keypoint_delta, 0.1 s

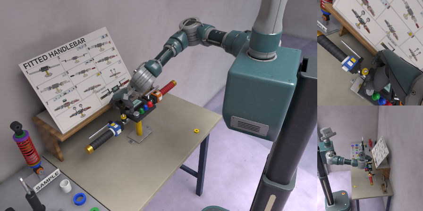R -179 718 866, -2 100 2, -89 -3 46, 20, tips 17 23 106, 17 72 108, 6 44 73, -10 39 64, -22 40 58. Base. Camera 924, -2 62 78, 100 3 0

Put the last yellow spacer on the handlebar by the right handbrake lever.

R500496500496500502504500498t500500500i500500500m500500501r500500502l500500501 B500500500
